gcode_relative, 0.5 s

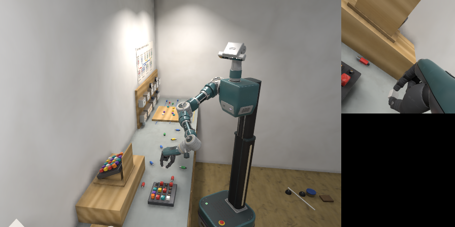R 610 140 82, 25 -17 -95, 81 -51 30, 6, tips 15 31 124, 16 59 126, 7 44 66, -10 42 59, -22 40 54. Base. Camera 1018 1166 866, -37 -85 -39, -92 40 0

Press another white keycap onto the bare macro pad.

G91 G1 X0.4 Y0.1 Z-0.3 A0.0 B0.0 C0.0 S0.0
M100 (base) 37.1 60.0 0.0
